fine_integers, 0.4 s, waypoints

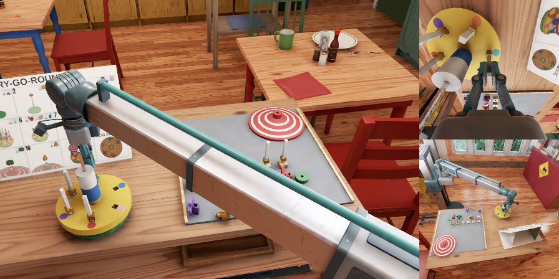R 724 -699 988, 0 0 -100, -1 -100 0, 8. Base. Camera 526 73 1649, -13 -77 -63, -98 18 -1
72417,-69909,98774,-31406,99,43,775,0,0,0

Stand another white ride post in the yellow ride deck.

72418,-69909,98247,-31405,100,43,0,-23,-1,-1
